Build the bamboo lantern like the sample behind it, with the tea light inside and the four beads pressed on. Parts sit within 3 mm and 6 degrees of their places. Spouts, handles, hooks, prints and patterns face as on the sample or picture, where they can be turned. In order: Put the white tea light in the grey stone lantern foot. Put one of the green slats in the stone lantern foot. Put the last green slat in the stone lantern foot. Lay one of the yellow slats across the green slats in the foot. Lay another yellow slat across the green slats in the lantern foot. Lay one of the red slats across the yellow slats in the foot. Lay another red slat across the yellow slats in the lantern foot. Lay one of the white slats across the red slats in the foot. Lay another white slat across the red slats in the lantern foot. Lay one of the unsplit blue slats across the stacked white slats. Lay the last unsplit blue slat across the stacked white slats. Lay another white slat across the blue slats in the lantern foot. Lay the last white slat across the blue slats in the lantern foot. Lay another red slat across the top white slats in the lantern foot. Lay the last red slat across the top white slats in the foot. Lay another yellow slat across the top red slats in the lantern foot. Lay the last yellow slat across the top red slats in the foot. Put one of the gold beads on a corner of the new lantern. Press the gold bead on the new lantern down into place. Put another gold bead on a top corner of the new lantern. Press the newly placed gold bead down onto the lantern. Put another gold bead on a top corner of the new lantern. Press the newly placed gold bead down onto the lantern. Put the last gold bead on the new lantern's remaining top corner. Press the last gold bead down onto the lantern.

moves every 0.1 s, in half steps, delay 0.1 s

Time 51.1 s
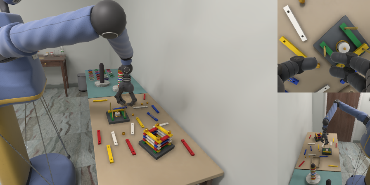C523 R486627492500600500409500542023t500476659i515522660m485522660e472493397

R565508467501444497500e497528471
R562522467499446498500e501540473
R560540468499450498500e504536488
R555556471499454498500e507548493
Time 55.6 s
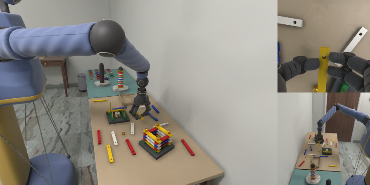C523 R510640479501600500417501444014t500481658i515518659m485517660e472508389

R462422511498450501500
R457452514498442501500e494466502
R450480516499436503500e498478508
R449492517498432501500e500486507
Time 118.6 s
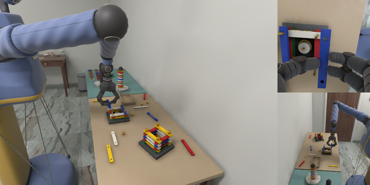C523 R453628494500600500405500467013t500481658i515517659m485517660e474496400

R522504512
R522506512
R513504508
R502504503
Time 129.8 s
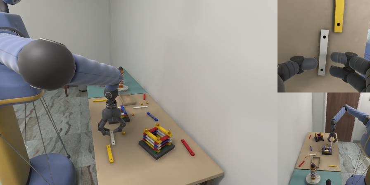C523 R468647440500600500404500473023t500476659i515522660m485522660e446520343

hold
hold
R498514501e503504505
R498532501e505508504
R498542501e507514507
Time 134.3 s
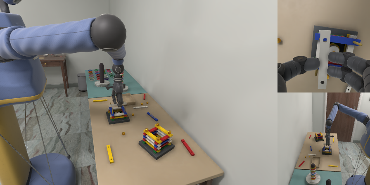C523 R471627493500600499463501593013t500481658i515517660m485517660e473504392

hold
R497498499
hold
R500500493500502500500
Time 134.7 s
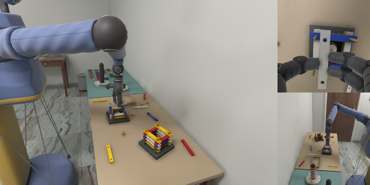C523 R470628494500600500467500594013t500481658i515517660m485517660e474505394

R507502478
R509502473500502500500
R506502480
R502502489
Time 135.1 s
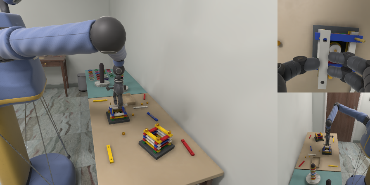C523 R472629490500600500468500595013t500481658i515517660m485517660e472506390

R501504497
R498506501e500500500
R497508502
R497510502
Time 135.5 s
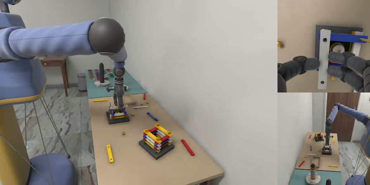C523 R473630489500600500468500595013t500481658i515517660m485517660e472506389

R497518499
R498526501
R498532501
R498532501t500504498i500495497m500496498
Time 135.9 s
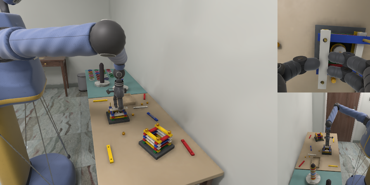C523 R473635489500600500468500595013t500481658i515517660m485517660e473508390

R496522501
R496510501
hold
R498498501
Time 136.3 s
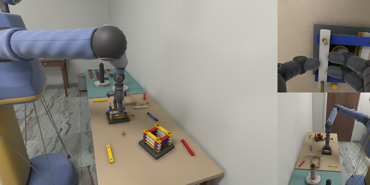C523 R472640489500600500468500595013t500481658i515517659m485517659e473512390

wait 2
Rt500502499i500498499m500498499
Rt500501500i500499500m500499500
Rt500499500i500502500m500502500
Rt500497500i500503500m500503500
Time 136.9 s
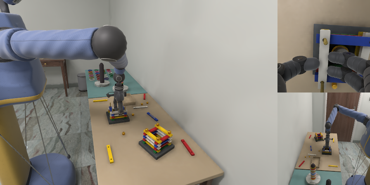C523 R473640489500600500468500595014t500480658i515517659m485518660e473512390

Rt500497500i500503500m500503500
hold
Ri500502500
Rt500499500m500501500
R497486499
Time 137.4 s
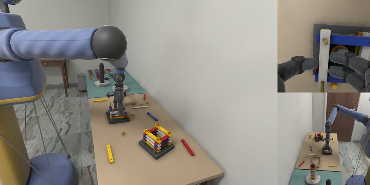C523 R473640489500600500468500595020t500478658i515521660m485521660e473512390

R497464499m500501500
R506442513500502500500e496468498
R521428536e502458525
R543440565500502500500e512468552
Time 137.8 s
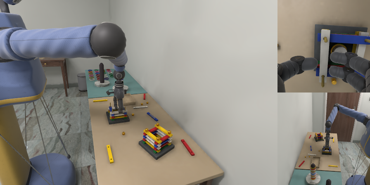C523 R474632490500600500469500595022t500477658i515521659m485522660e473506392

R561472589e522486581
R568504601500504500500e527504600
R570526600e526522605
R567542595499504498500e523534602
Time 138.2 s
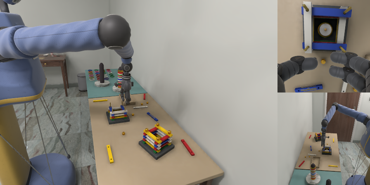C523 R485627507499600500471500596022t500477658i515521659m485522660e477504406

R564552594e520542604
R564554594501504497500e515540603
R563556593e510546603
R554548579502502496500e505542585
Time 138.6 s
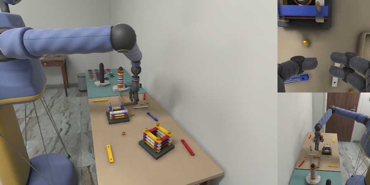C523 R500638527499600499473501596022t500477658i515521659m485522660e481511430

R540536558e502532561
R524520532
R509506513
hold
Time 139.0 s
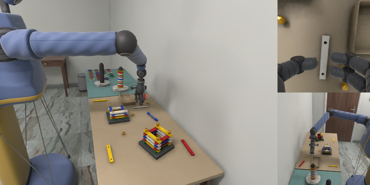C523 R510646540499600499474500597022t500477658i515521659m485522660e482517445

hold
hold
R497498499500502500500
R494506499
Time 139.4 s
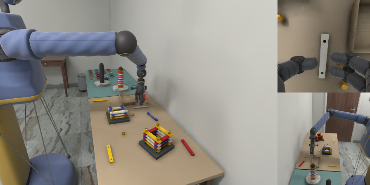C523 R510646540500600500474500597022t500477658i515521659m485522660e482517445

R490520495500500500500
R487532492
R491538494
R496532498
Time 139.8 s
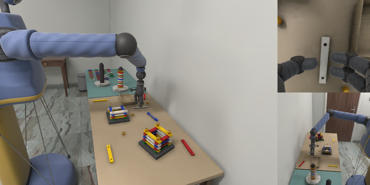C523 R509651539500600500474500597022t500477658i515521659m485522660e482520444

R497522499
R498512497
R499506491
R500502493
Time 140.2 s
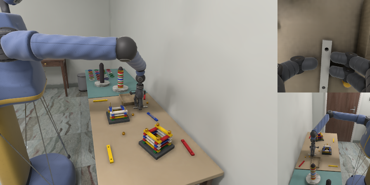C523 R508657539500600500474500597022t500477658i515521659m485522660e482524444

R497504499
R498504504
hold
Ri500501501m500501501
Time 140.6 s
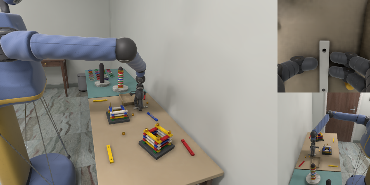C523 R509658538500600500474500597022t500477658i515521659m485521659e482524443

hold
Rt500499501
Rt500505501i500496501m500496501
hold
Ri500495500m500495500
R497500499t500499500i500495500m500499500
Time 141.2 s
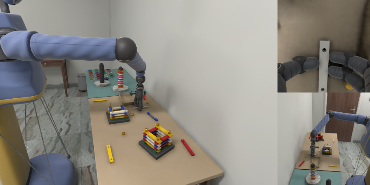C523 R509658538500600500474500597016t500480659i515519660m485519660e482524444

Rt500499499i500499499
Rt500502499i500499499m500498499
Rt500505497i500498498m500496498
Rt500505498
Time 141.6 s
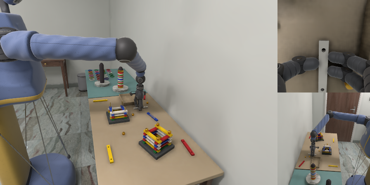C523 R509658538500600500474500597015t500480658i515517660m485518660e482524444

Rt500505498i500496499m500496499
hold
hold
Rm500496499
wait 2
R497494499e498494508
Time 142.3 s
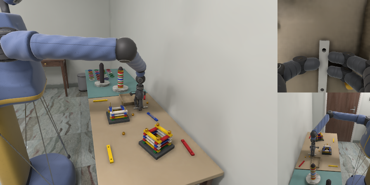C523 R509658538500600500474500597013t500481658i515517660m485517660e482524443

R497486499e498490508
R490468499
R477448491
R455432479500498500500
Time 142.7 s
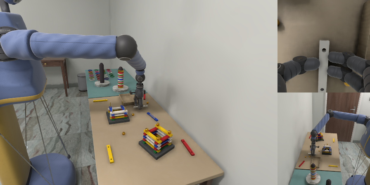C523 R508654537500600500474500597013t500481658i515517660m485517660e482521443

R430424467500496500500
R413424459500496500500e495456441
R408422458498496501500e493452445
R405426457498496501500e492460451
